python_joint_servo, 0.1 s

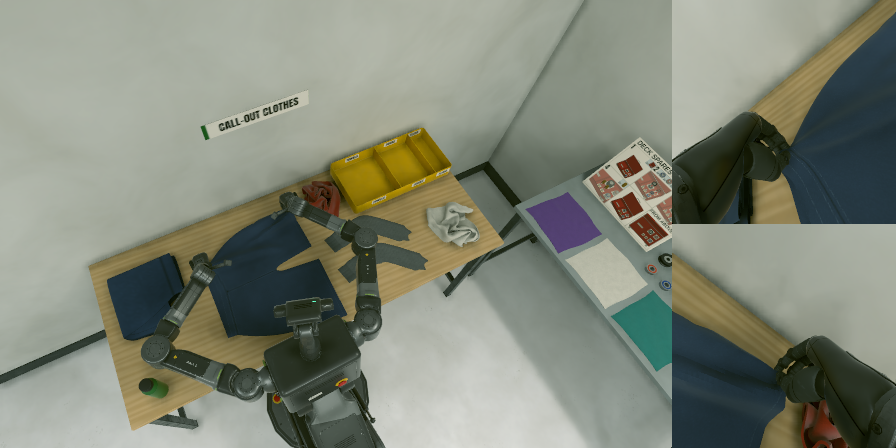R joints 96 31 -85 68 -120 61 -137, 716 -195 65, 5 0 -100, 100 0 5, 0, tips 19 51 120, 25 61 127, 4 52 123, -12 51 122, -27 53 109. L joints 100 48 -95 98 56 -62 60, 614 218 45, 5 0 -100, -100 0 -5, 0, tips 14 -48 120, 17 -62 126, 4 -58 124, -12 -54 122, -28 -56 109. Torso joints 186. Base. Camera -203 101 1736, 40 -24 -88, -46 -89 4
right.servo_j([1.675, 0.542, -1.477, 1.191, -2.099, 1.071, -2.387])
right.gripper.move(0.000)
right.move_thumb(0.019, 0.051, 0.120)
right.move_index(0.025, 0.061, 0.127)
right.move_middle(0.004, 0.052, 0.123)
right.move_ring(-0.012, 0.051, 0.122)
right.move_little(-0.027, 0.053, 0.109)
left.servo_j([1.738, 0.834, -1.651, 1.711, 0.978, -1.088, 1.044])
left.gripper.move(0.000)
left.move_thumb(0.014, -0.048, 0.120)
left.move_index(0.017, -0.062, 0.126)
left.move_middle(0.004, -0.058, 0.124)
left.move_ring(-0.012, -0.054, 0.122)
left.move_little(-0.028, -0.056, 0.109)
torso.move(0.186)
base.move(0.000, 0.000, 0.000)

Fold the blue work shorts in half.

right.servo_j([1.705, 0.611, -1.470, 1.338, -2.126, 1.114, -2.314])
right.move_thumb(0.020, 0.075, 0.104)
right.move_index(0.020, 0.036, 0.116)
right.move_middle(0.004, 0.046, 0.120)
right.move_little(-0.027, 0.052, 0.109)
left.servo_j([1.771, 0.865, -1.671, 1.779, 0.948, -1.094, 1.096])
left.move_thumb(0.020, -0.073, 0.106)
left.move_index(0.020, -0.038, 0.115)
left.move_middle(0.005, -0.049, 0.120)
left.move_ring(-0.012, -0.055, 0.122)
